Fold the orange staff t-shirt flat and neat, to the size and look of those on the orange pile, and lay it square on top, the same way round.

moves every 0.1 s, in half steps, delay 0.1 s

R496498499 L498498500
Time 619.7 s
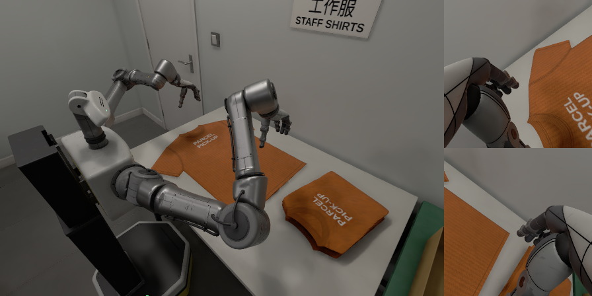C539 R543618411500600500572500570104t509490633i525612635m507613635r489613631e511619322 L453640525500600500428500430104t509510633i525388635m506387635r489387631e358615548

R505496491500504500500
R517494479498508502500
R529494467497512505500 L496498499
R534492460497516505500
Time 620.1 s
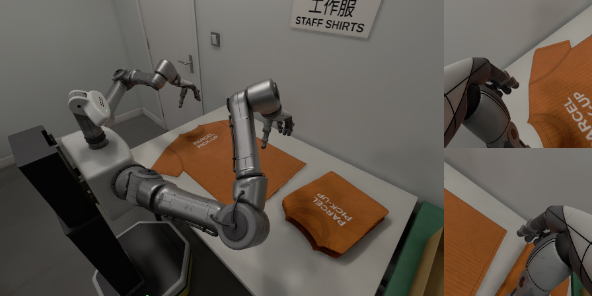C539 R545618409498600499574502567104t509490633i525612635m507613635r489613631e511618321 L453640525500600500428500430104t509510633i525388635m506387635r489387631e359615548

R541492452497518505500
R544490448495520505500
R549490443495522505500
R553490442495524505500
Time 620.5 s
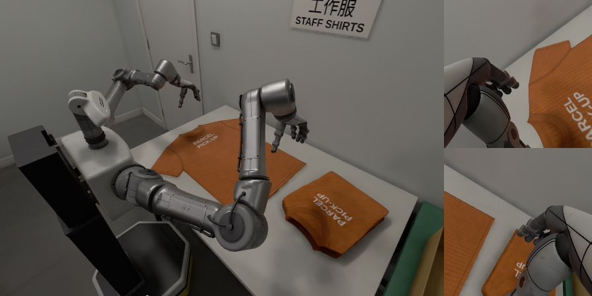C539 R554617399494600497582507556104t509490633i525612635m507613635r489613631e509617319 L453640525500600500428500430104t509510633i525388635m506387635r489387631e358615548

R556490438493524507500
R558490435493526507500
R558490435493526505500
R560488433493526505500e509490519
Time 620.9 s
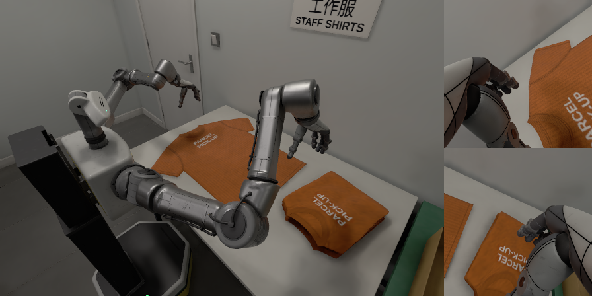C539 R566615386487599495590514541104t509490633i525612635m507613635r489613631e510617321 L453640525500600500428500430104t509510633i525388635m506387635r489387631e358615548

R558488433493526505500e510490521
R556488436493526505500e513486526
R555490440493524505500e516488532
R551488445495522505500
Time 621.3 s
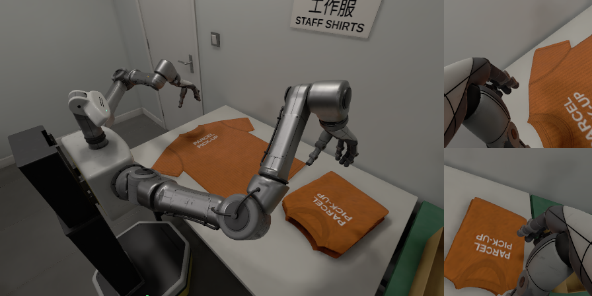C539 R579613372481598494595520523104t509490633i525612635m507613635r489613631e511614324 L453640525500600500428500430104t509510633i525388635m506387635r489387631e358615548

R546490448495520505500e519490539
R543492452494518503500e517484538
R535490457494516503500e515484538
R530490464494514503500e515486542
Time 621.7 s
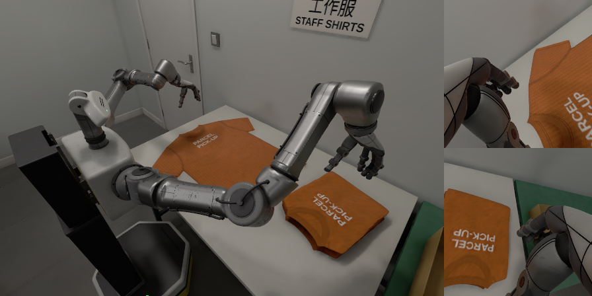C539 R589612361476597495597525509104t509490633i525612635m507613635r489613631e514612331 L453640525500600500428500430104t509510633i525388635m506387635r489387631e358615548

R520494476496510501500
R509496490
hold
hold
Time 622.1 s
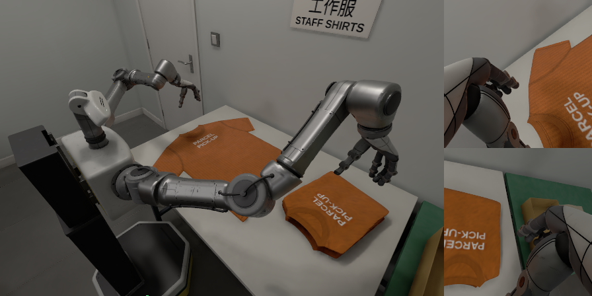C539 R593611357474596494596526503104t509490633i525612635m507613635r489613631e516610336 L453640525500600500428500430104t509510633i525388635m506387635r489387631e358615548

hold
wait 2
R494496501
hold
R494496501
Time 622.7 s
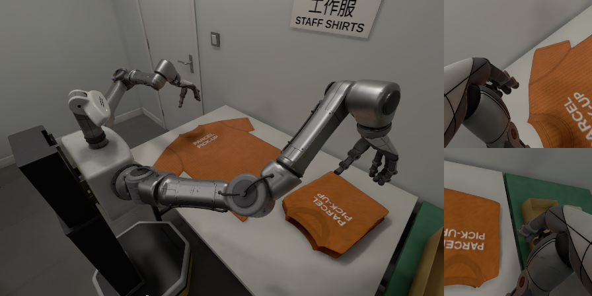C539 R593611357475597494597526503104t509490633i525612635m507613635r489613631e516610336 L453640525500600500428500430104t509510633i525388635m506387635r489387631e358615548

hold
hold
R494508525500498500500t500502501i500498501m500498500r500498500 L506504509t500498501i500502501m500502500r500502500
R492518550502494498500t501505501i500495501m500494500r500495500 L513510516t501495501i500505501m500506500r500506500
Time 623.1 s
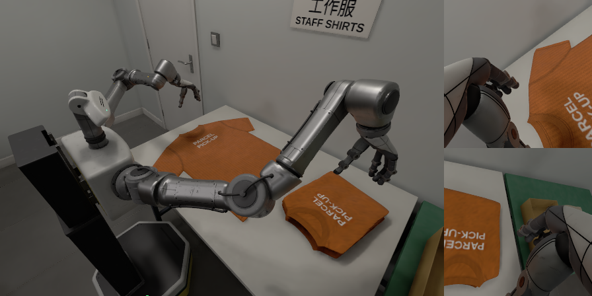C539 R592611357475597494597526503104t509490633i525612635m507613635r489613631e516610336 L453640525500600500428500430104t509510633i525388635m506387635r489387631e358615549

R491528568502490498500t501508501i500492501m500491500r500491500 L520516523t501492501i500509501m500509500r500509500
R490530573502490498500t502510500i500492499m500490500r500490500 L520518525t502490500i500508499m500510500r500510500
R487534579504488497500t502510500m500489500r500489500 L523518527t502490500m500511500r500510500
R488536583503488495500t502509500m500489500r500489500 L523520529t502491500m500511500r500511500
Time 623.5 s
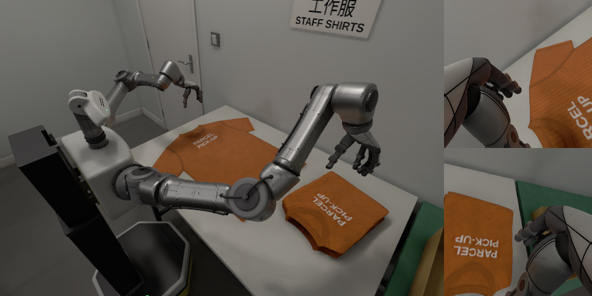C539 R591617372477597493597524509085t510500634i525600637m506602635r489603631e517613336 L457643530500600500428500430085t510500634i525400638m506398635r489397631e360617549

R488538585503488495500t501509500i500497499m500489500r500489500 L525520528t501491500i500503499m500511500r500511500
R489542589503486495500t501504500i500493500m500495500r500495500 L525524528t501496500i500507500m500505500r500505500
R489546591505484495500t501503500i500494500m500496500r500496500 L525526530t501497500m500504500r500504500
R487548591505484495500t501503500i500495500 L527528530t501497500i500505500
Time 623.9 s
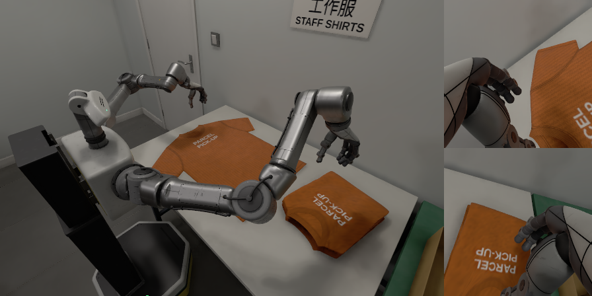C539 R590626389481598492596521519068t512509634i525595635m506591635r489592631e519618338 L463648536499600500428499430068t512491634i525404635m506409635r489408631e363621549

R487550591505484495500t500499500i500499500m500499500e514524524 L527528530t500501500i500501500m500501500
R487552591505484495500t500510499i500494500m500497499 L525530530t500490499i500506500m500503499
R489554587505484495500t500501500i500498500m500499500 L525532530t500499500i500502500m500501500
R490556583505482495500t500504500i500497500m500499500 L525534528t500495500i500504500m500502500
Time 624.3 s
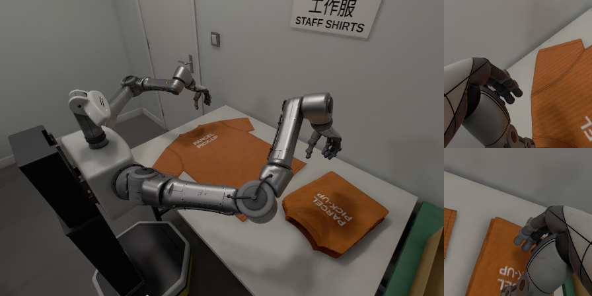C539 R588637408485599493594516530060t513514634i525591635m506589635r489590631e521623342 L469654542499600500428499430060t513486634i525409635m506411635r489410631e367625549

R489556579505482495500t500497500m500501500 L525534526t500503500i501500500m500499500
R488558575505482495500m500501500 L520536525m500499500
R490556571505482493500 L520536523
R491558564503482493500 L518536521
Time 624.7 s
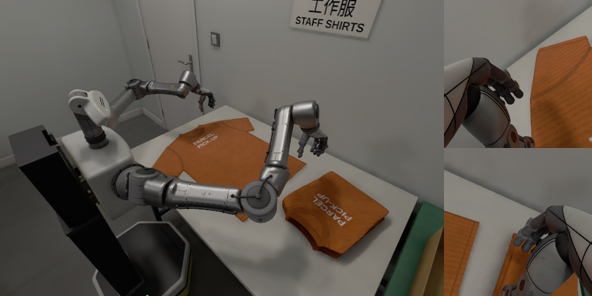C539 R586650425489599495590512543061t512513634i525590635m506589635r489590631e524630347 L475662548499600500428499430060t512487634i525411635m506411635r489410631e370630549

R490556559503482495500 L516538520i499500500e514518498
R493558552505482495500e505530517 L513538518
R492556546505482495500e504530513 L513534514
R493552540505484493500 L510536512
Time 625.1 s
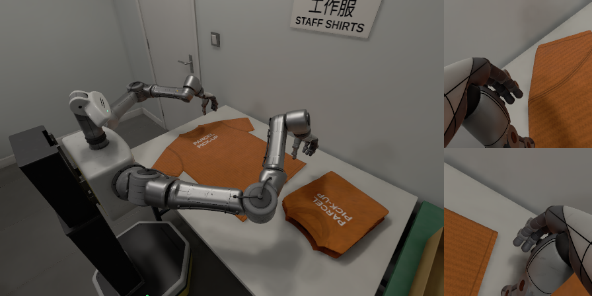C539 R585662437493600496584508554061t512512634i525589635m506590635r489590631e525637351 L479670552499600500428500430061t512488634i525410635m506411635r489410631e372634549

R492552534505484493500 L508536511
R493554528503484495500 L506538509
R496548523503486495500 L505534507
R495546519503486495500 L503532506
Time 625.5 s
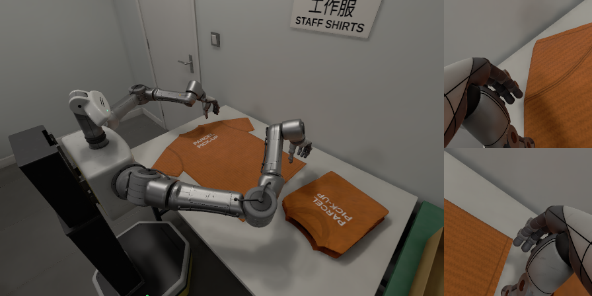C539 R585673444497600498577504564061t512512634i525589635m506590635r489590631e526643352 L481678554500600500428500430061t512488634i524410635m506411635r489410631e374638549

R494542515503488495500 L501532506
R496540511504490497500 L501530504
R497536507 L500526502
R497534505 L500524500
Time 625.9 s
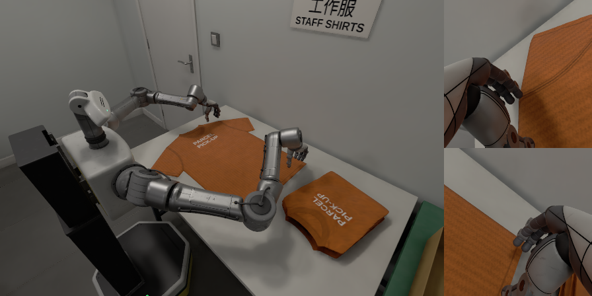C539 R584682447500600500572501570061t512512634i525589635m506590635r489590631e525649352 L482684555500600500428500430061t512488634i524410635m506411635r489410631e374642549

R496530503 L498522500
R496524503 L498518500
R498512500 L498510500
hold
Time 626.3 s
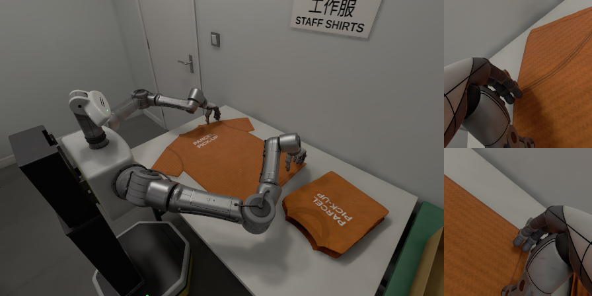C539 R584689447500600500572500570061t512512634i525589635m506590635r489590631e525652352 L482689555500600500428500430061t512488634i524410635m506411635r489410631e374645549

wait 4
L496498501
hold
hold
L496498499
hold
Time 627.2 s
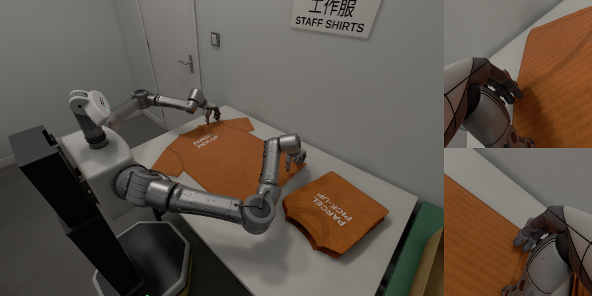C539 R584689447500600500572500570061t512512634i525589635m506590635r489590631e525652352 L482689555500600500428500430061t512488634i524410635m506411635r489410631e374646549

hold
R498502498 L498502500
R498506498 L500508498
R498512500500500498500 L502512498
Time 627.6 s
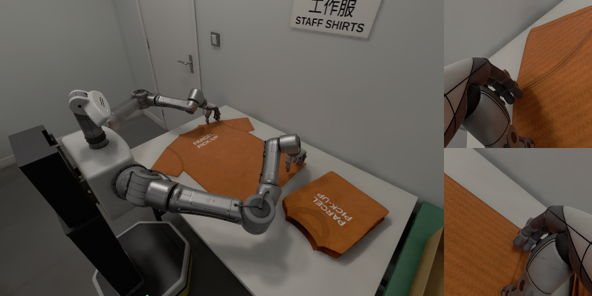C539 R584689447500600500572500570061t512512634i525589635m506590635r489590631e525653352 L482690555500600500428500430061t512488634i524410635m506411635r489410631e374646549

R498514500 L501514496
R498512500 L500512498
R498508500 L500510498500500498500
R498504500 L500504498
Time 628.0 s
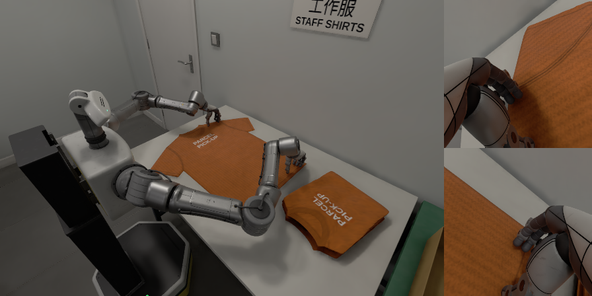C539 R585692447500600500572500570061t512512634i525589635m506590635r489590631e525654351 L482692555500600500428500430061t512488634i524410635m506411635r489410631e374648548

hold
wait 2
R496498501 L498500500
R496502501 L498504500
R498504498 L496506501
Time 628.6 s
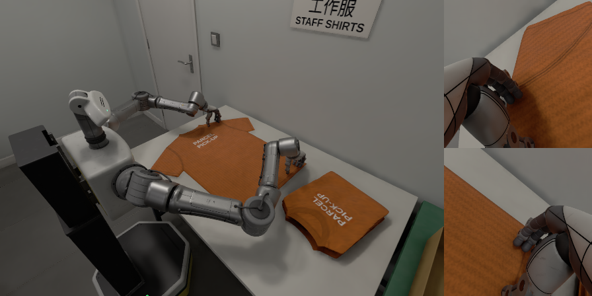C539 R585693447500600500572500570061t512512634i525589635m506590635r489590631e525655351 L483693554501600500428500430061t512488634i524410635m506411635r489410631e374648548

R498504498 L496508499
R498504498 L498506498
R496504501 L498506498
R498504500 L498506500
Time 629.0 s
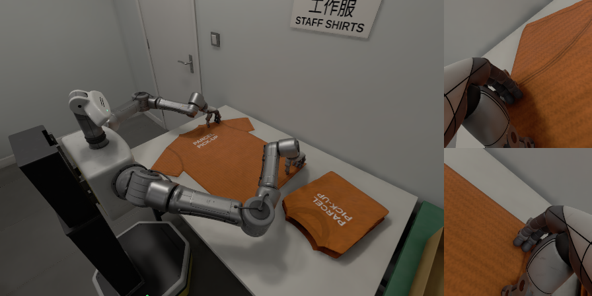C539 R585694447500600500572500570061t512512634i525589635m506590635r489590631e525655351 L483695554501600500428500430061t512488634i524410635m506411635r489410631e374649548

R498504500 L498508500
R498506500 Li501500500
R498508500
L498506500m500499501
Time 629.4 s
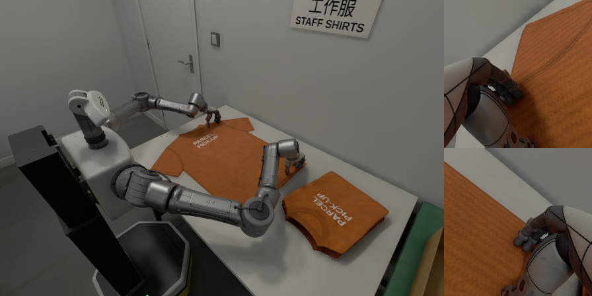C539 R585695447501600500572500570061t512512634i525590635m506590635r489590631e524656351 L483695554501600500428501430061t512488634i525411635m506411635r489410631e374650548

hold
Rm500500501
Lt500500501
Rt500500501
Ri501501501
Lm500498501
Rt501504500i500496500m500497500r500497500 L498508498t501497499i500504500m500503500r500503500
R495508497m500495500r500495500 L495506497i500505500m500505500r500505500
R493506495r500495500 L493506495t501496500i500505500r500505500
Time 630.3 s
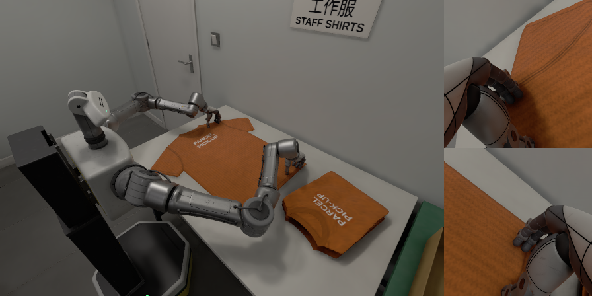C539 R585695447501600500572499570061t512512634i525589636m506589635r489590631e525656352 L483695554501600500428501430060t512488634i525411635m506411635r489410631e375650548

R493506495t501504500i500495500m500495500r500495500 L493506495t501495500i500505500m500505500r500505500
R493506495t501504500i500495500m500495500r500495500 L493506495i500505500m500505500r500505500
R493506495t501504500i500495500m500495500r500495500 L493506495t501496500i500505500m500505500r500505500
R491504495t501504500i500495500m500495500r500495500 L493506495t501496500i500505500m500505500r500505500
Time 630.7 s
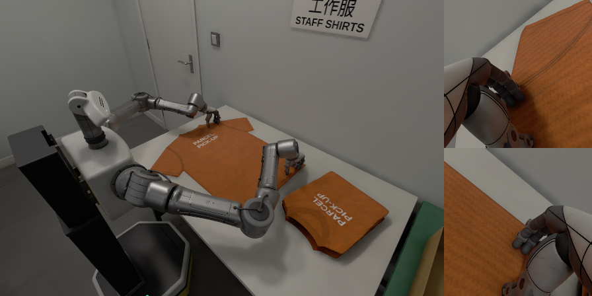C539 R584695446501600500572500570051t513516634i525584636m506583635r489583631e524656350 L482695554501600500428501430050t513483634i525416635m507417635r489417631e374650548

R493504495t501504500i500495500m500495500r500495500 L493506495t501496500i500505500m500504500r500505500
R493504493t501504500i500495500m500495500r500495500 L491506495t501496500i500505500m500504500r500505500
R493506493t501504500i500495500m500495500r500495500 L491506495i500505500m500504500r500505500
R493504493t501504500i500495500m500495500r500495500 L491506495t501497500i500505500m500504500r500505500
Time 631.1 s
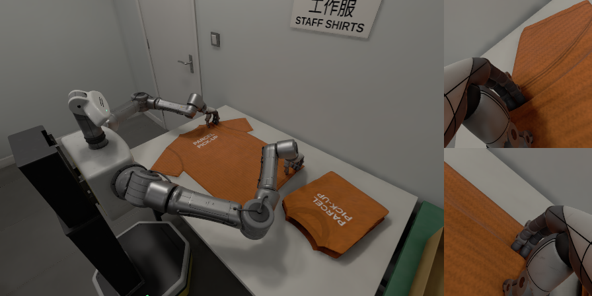C539 R583695446501600500572500570041t514521634i525579635m506578635r489577631e524656349 L481695553501600500428501430041t514479634i525421635m507422635r489423631e373650549

R493504495t501504500i500495500m500495500r500495500 L493506495t500497500i500505500m500504500r500505500
R493506495t501504500i500495500m500495500r500495500 L493506495t500497500i500505500m500504500r500505500
R493506495i500495500m500495500r500495500 L491506495t500497500i500505500m500504500r500505500
R493506495t501504500i500495500m500495500r500495500 L491508495t500497500i500505500m500504500r500505500
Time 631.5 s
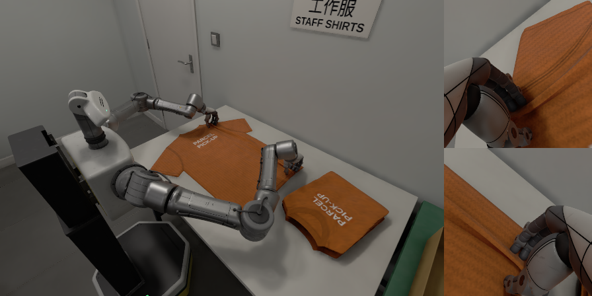C539 R582695445501600500572499570031t515526634i525573635m506572635r489571631e524655348 L480695552501600500428501430032t514475634i525426635m507427635r489429631e372650549

R493506495i500495500m500495500r500495500 L491508495t500497501i499505500m500504501r500505500
R493506493t500503500i500495500m500495500r500495500 L493506495t500497501i499505500m500504501r500505500
R493506493t500503500i500495500m500495500r500495500 L493506495t500497500i500505500m500504500r500505500
R493506495t500503501i500495500m500495500r500495500 L491508495t501495500i500505500m500505500r500505500
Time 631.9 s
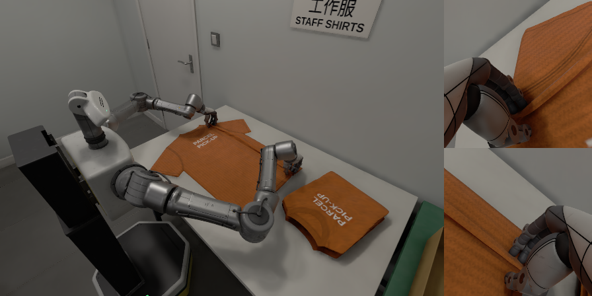C539 R581695444501600500572499570020t515530634i525567635m507566635r489564631e523655346 L479695551501600500428501430023t515470634i525431635m507431635r489435631e371650549

R493506495t500503501i500495500m500495500r500495500 L491508495t501495500i500505500m500505500r500505500
R491506493t501503500i500495500m500495500r500495500 L491506495i500505500m500505500r500505500
R491506493t501505500i500495500m500495500r500495500 L493506495t501496500i500506500m500505500r500506500
Rt501504500i500495500m500495500r500494500 L493506495t501496500i500506500m500505500r500506500
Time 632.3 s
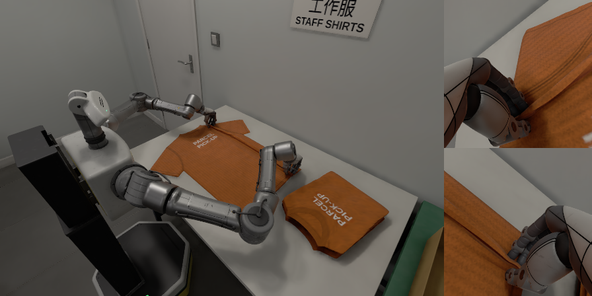C539 R580695443501600500572499570010t516535634i525561636m507561635r489558632e523655345 L478695550501600500428501430012t516465634i525437636m507437635r489441632e371650549

Ri500494500m500494500r500494500 L495508497t501496500i500506500m500505500r500506500
Rt501505500i500494499m500494499 Lt501496500i500506500m500505500
Rt501506500i500493498m500498499 Lt501495500i500506499m500505500
R498506498t501509498i499494498m500496498 Lt501494500i500506499m500506500
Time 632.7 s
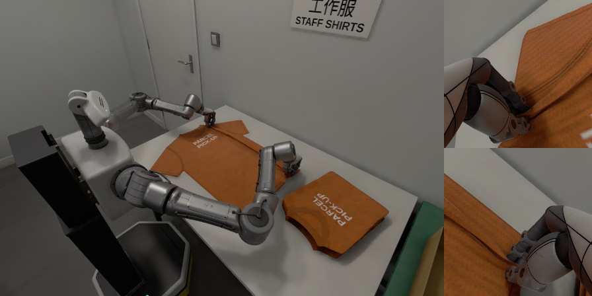C539 R580695442501600500572499570004t516536635i525556636m507556636r489552632e523655345 L478695549501600500428501430003t516462635i525443636m507442636r489448632e370650549

Rt503525491i496486495m499491496 L496508501t500498500m500504500
Rt505538482i494478490m499486494 Lt502482494i497511496m499506497
Rt506542478i494475488m498485492 Lt504466485i494518491m499511494
Rt506542478i494476487m498485492 Lt506455477i492523488m498514492
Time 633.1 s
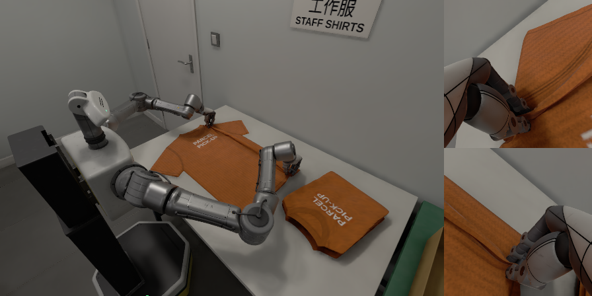C539 R579695442501600500572500570001t516538635i524554636m507556636r489551632e523655345 L478695549501600500428501430001t516463635i526447635m507445636r489448632e370650549

Rt506543478m496484492 Lt506456477
Rt506543478 Lt506456478
Rt506542478 Lt506457478
Rt506542478 L498508500t506456478
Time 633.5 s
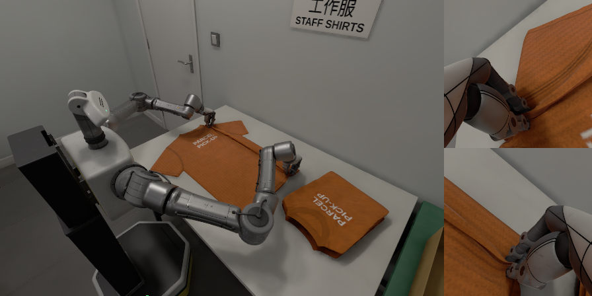C539 R579695442501600500572500570000t517539635i526553635m505555636r489551632e523655345 L477695549501600500428501430000t517461635i526447635m510444636r489448632e370650549

R495502497t506542478 L496504499t506456477
R491494493t506542478 L491498493t506456477
R486486488t506542478 L486488490t506456477
R483476485t506542478 L482478487t506456477m496516492
R481466481t506542478 L479468483t506456477
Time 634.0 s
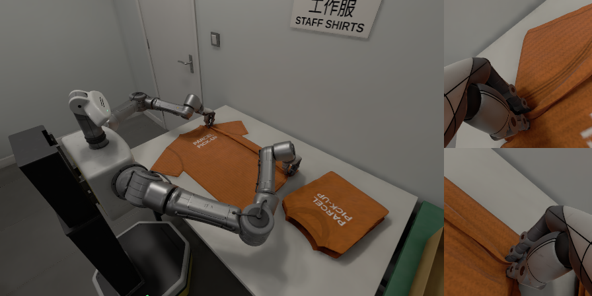C539 R578694441500600500572500570000t517539635i526553635m505555636r489551632e523654343 L477694548500600500428500430000t517461635i526447635m510443637r489448632e370650549

R478464479t506542478 L477466482t506457478
R478464479t506542478 L477466482500500502500t506458477
R478462479t506541478 L479464481t506458478
R480462479500500502500t506541478 L479462481t506458478
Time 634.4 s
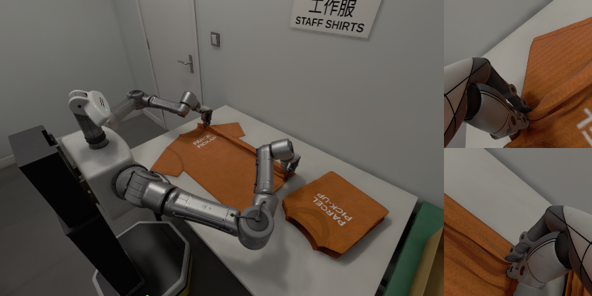C539 R574688437501600500572500570000t517539635i526553635m505555636r489551632e521650338 L472688545500600500428500430000t517459635i527446636m503449635r489450631e367647550

R478464479t506541478 L477464482t506458478
R479466481t506541478 L477468484t506459478
R481468483t506541478 L479470485t506459478
R483472485t506541479 L483472485t506459478
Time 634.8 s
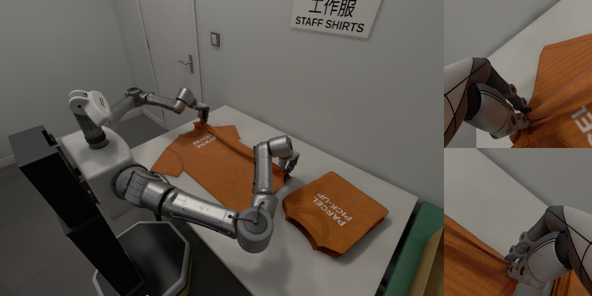C539 R571681433500600500572500570000t517539634i526553635m505555636r489551632e520645333 L468681541500600500428500430000t517459635i527446636m503449635r489450631e365643551

R485476486t506541479 L485476486t506459478
R488482490t506541478 L488484492t506459478
R493490495t506541478 Lt506459478
Rt506541478 Lt506459478
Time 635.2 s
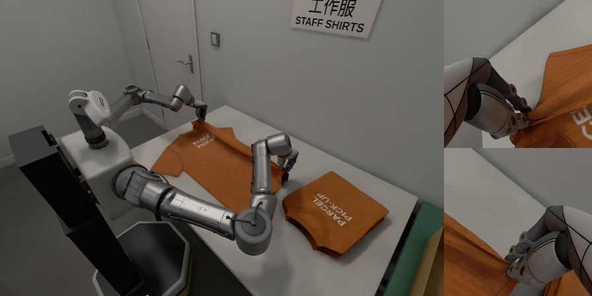C539 R568676430500600500572500570000t517539635i526553635m505555636r489551632e519641330 L466676538500600500428500430000t517459635i527446636m503449635r489450631e363640551

Rt506541478 Lt506459478
Rt506541479 Lt506459478
Rt506541479 Lt506459478
Rt506541478 Lt506459478
Rt506541478 Lt506459478
Rt506541478 Lt506459478
Rt506541479 Lt506459478
Rt506541479 Lt506459478
Rt506541478 Lt506459478
R496494499t506541478 L493494497t506459478
R491488493t506541478 L491490493t506459478e498490500
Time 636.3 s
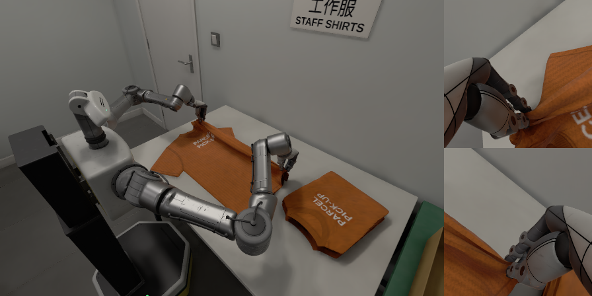C539 R568676430500600500572500570000t517539635i526553635m505555636r489551632e518641330 L466676538500600500428500430000t517459635i527446636m503449635r489450631e363640551

R486482490t506541479 L486484490t506459478
R484478487t506541479 L484480489t506459478
R483478485t506541478 L481478485t506459478
R483476483t506541478 L481476485t506459478
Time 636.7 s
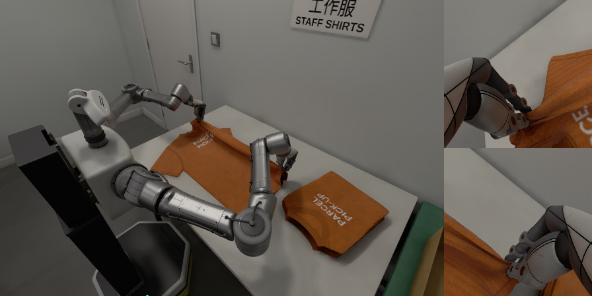C539 R566673429500600500572500570000t517539635i526553635m505555636r489551632e517638328 L464674537500600500428500430000t517459635i527446636m503449635r489450631e362638551

R481474483t506541478 L481474483t506459478
R479472481t506541479 L479472481t506459478
R476470480t506541479 L477470482t506459478
R476468480t506541478 L476470480t506459478
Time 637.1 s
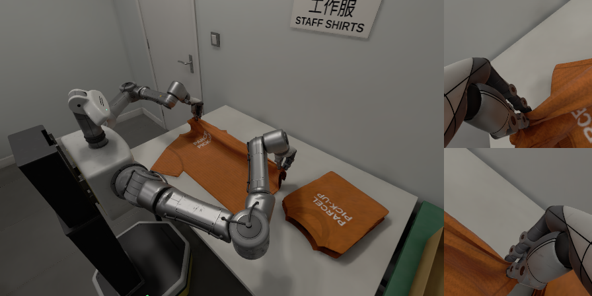C539 R563669425500600500572500570000t517539635i526553635m505555636r489551632e515634324 L460669533500600500428500430000t517459635i527446636m503449635r489450631e361635551

R476466478t506541478 L474468480t506459478
R476466478t506541478 L474466480t506459478
R476466476t506541479 L474466478t506459478
R474466476t506541479 L474466476t506459478
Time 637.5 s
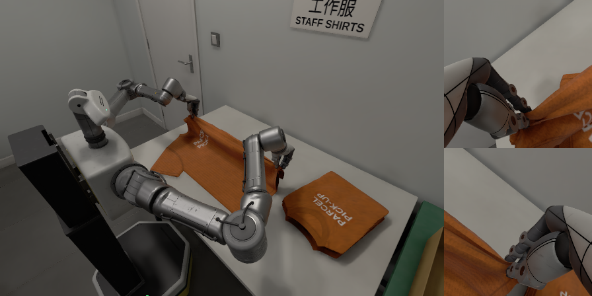C539 R558662421500600500572500570000t517539634i526553635m505555636r489551632e511627319 L456662529500600500428500430000t517459635i527446636m503449635r489450631e358631551

R474464476t506541479 L472466476t506459478
R474464476t506541478 L472464478t506459478
R474464476t506541478 L472466478t506459478
R474464476t506541478 L474466478498500500500t506459478e489472496
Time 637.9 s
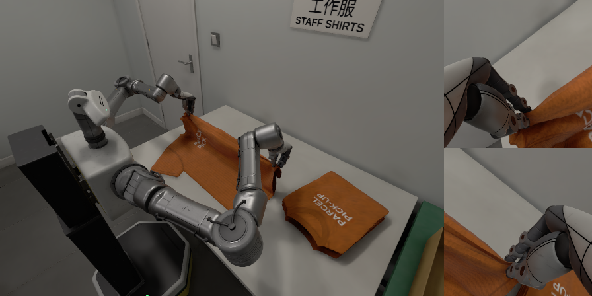C539 R553656416500600500572500570000t517539635i526553635m505555636r489551632e506620314 L450656524500600500428500430000t517459635i527446636m503449635r489450631e356626551

R474466476t506541479 L474466478t506459478
R476466478t506541479 L474466478t506459478
R478466477t506541479 L476468478t506459478
R478470477t506541478 L476470480t506459478
